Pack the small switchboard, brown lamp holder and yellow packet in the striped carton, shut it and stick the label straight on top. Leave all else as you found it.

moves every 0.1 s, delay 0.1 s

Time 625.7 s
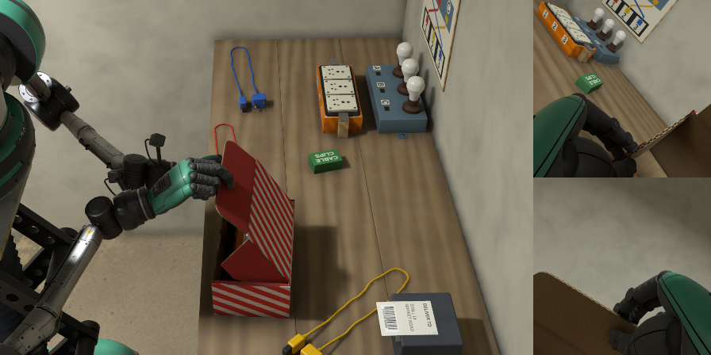C541 R484729506590538523537407509000t516543623i524558625m507553625r490540563l479539557e397743413 L491760540585527455454497411001t514463624i524447626m506448626r490457556l478458551e381750599

R494529499502500490500m497485492r500500497
R499529499502500494500t501515494i498491497m497489494l500500499
R502526499501500497500t500506498i499498500m498496499r500500501l500500501
R504524499500500500500t500501499i500503500m499500500
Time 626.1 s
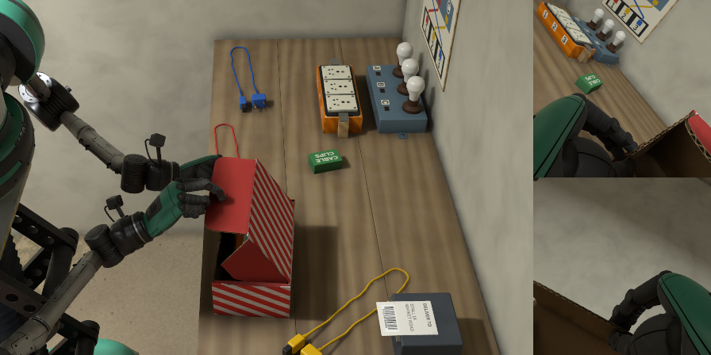C541 R482738507594524525523403506000t515541624i524554624m508554625r490540560l479539555e392745414 L491760540585527455454497411001t514463624i524447626m506448626r490457556l478458551e381750598

R506521498499500505500t501501499i501504500m501500500
R507518498498500509500t501501499i501504500m500499499
R506515498497501512500t501501499i500504501m499498499
R504512498496501515500t501502498i500504500m499496498e503501503
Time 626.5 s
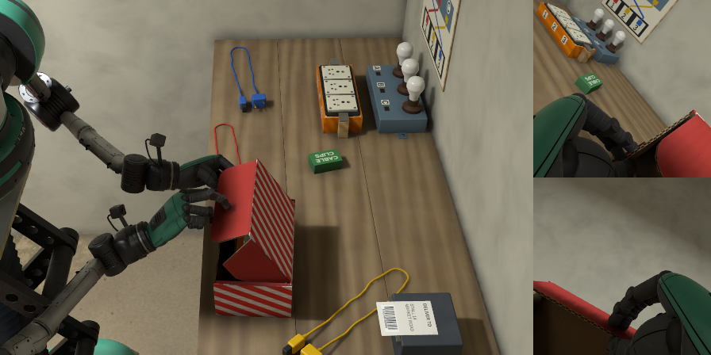C541 R483745506592530524529405508011t515535625i524559625m510564627r490540562l479539556e392745415 L491760540585527455454497411001t514463624i524447626m506448626r490457556l478458551e381750598

R499500498496500518500t501496498i500509500m499502497r500500502l500500502e503498500
R493486499495500520500t501500499i500504501m497495497
R490478499495500521500t500494499i500508500m497499497r500500502
R490475499495500520500t499488501i499510500m498506498r500500502l500500502
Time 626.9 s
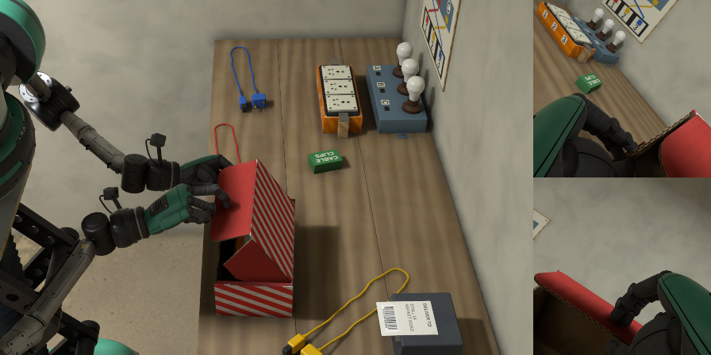C541 R481742506582553521552415513020t516531623i524566626m508567625r490540563l479539558e391744413 L491760540585527455454497411001t515463624i524447626m506448626r490457556l478458551e381750598

R494473501494500520500t499484501i500515500m497514499e532496512
R499471503494500519500t500486501i500513500m498515500r500500502e541496520
R502471504495500519500i500506500m500508501e545495527
R505472504495500519500i500501500
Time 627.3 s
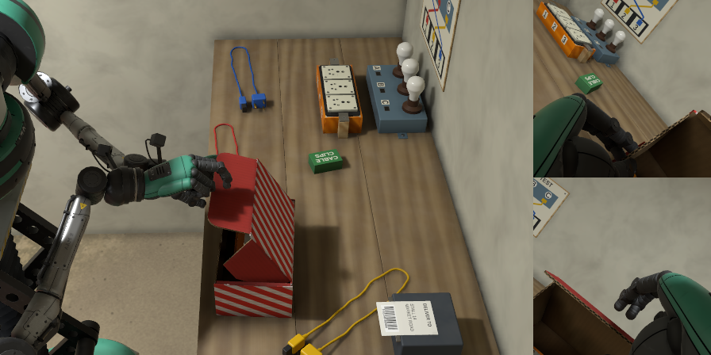C541 R479731507563576516573435519052t515515625i524582625m505581624r490540566l479539559e401742415 L491760540585527455454497411001t515463624i524447626m506448626r490457556l478458551e381750598

R515474506495500519500
R526480508495500519500i500499500m500499501
R531493511495499519500
R531507511495499519500t500501500m500500501
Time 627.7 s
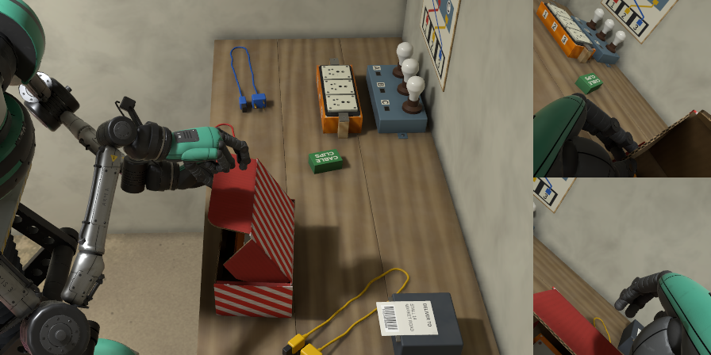C541 R486721511539592510589460523054t515512625i524581625m506581625r490540566l479539559e420738429 L491760540585527455454497411001t515463624i524447626m506448626r490457556l478458551e381750598

R526523510495500519500i500499500m500499500
R520534508495501518500
R511538504495501518500t500505499i500497500m500497499r500501499
R504535501496500517500t500501500i500499500m500499500r500501500e509492512
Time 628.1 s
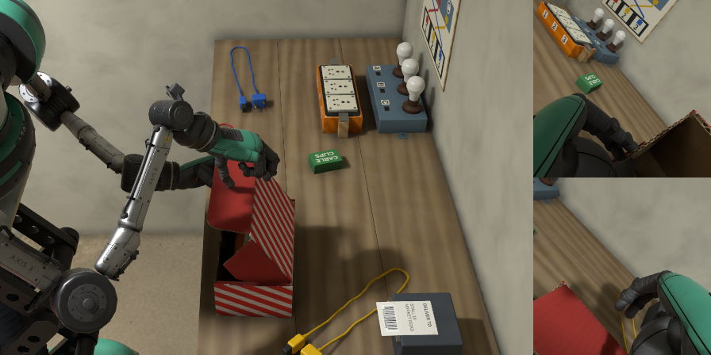C541 R495730515514599504596485525053t515513625i524581625m506581626r490540566l479539559e429733441 L491760540585527455454497411001t515463624i524447626m506448626r490457556l478458551e381750598

R501522499498500510500e508492505
Rm500501500
Lt503490497i497510496m500505498
R498503498 Lt503491498i498509497m500504499
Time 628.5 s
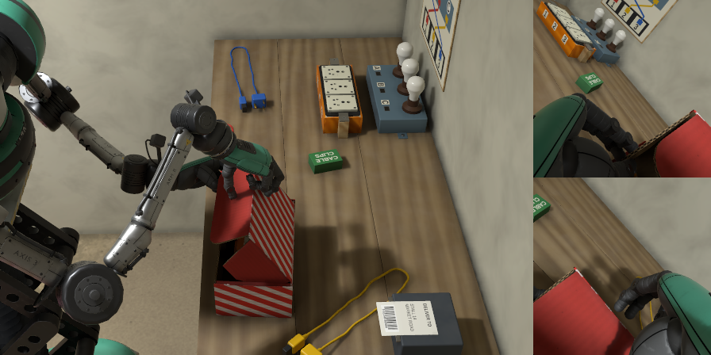C541 R496739515498600499597502526051t515514624i524580625m506580625r490541566l479539559e432731443 L491760540585527455454497411001t515464624i524447626m506448626r490457556l478458551e381750598

Lt502493498i498507498m500503499
Rt501499500 Lt500497499i500502499m500501499
Lt499500500i500499500m500499500
Lt500501500i501496501m500498500
Lt501501500i500496501m500498500
Rt501500500 Lt501501500i500496500m500497500
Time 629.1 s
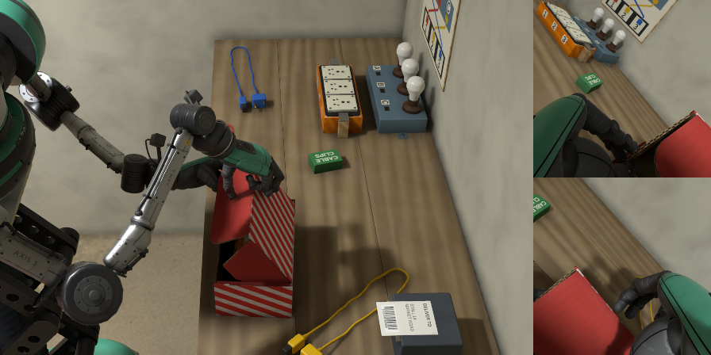C541 R496739515498600499597502526052t515513624i524580625m506580625r490541566l479539559e432731443 L491760540585527455454497411005t514466625i524446627m506446626r490457556l478458551e381750599

Lt501505500i500492500m499493500r500501501l500501501
Lt501510500i501483499m500488500r500500503
Rt501501500 Li500484497m500489499r500501504l500501504
R499502498 Lt500504499i500492498r500502507
